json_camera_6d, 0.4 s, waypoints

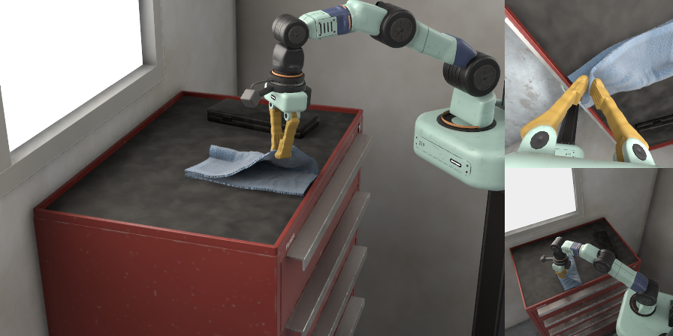R 53 -33 1555, -6 92 39, -41 -38 83, 4. Camera 693, -1 -91 -41
{"arm": {"position": [0.053, -0.033, 1.555], "rotation": [-0.912, 0.107, -0.396, -0.406, -0.377, 0.833], "gripper": 0.004}}

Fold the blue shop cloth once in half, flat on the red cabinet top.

{"arm": {"position": [0.056, -0.027, 1.559], "rotation": [-0.913, 0.127, -0.388, -0.406, -0.374, 0.834], "gripper": 0.000}}
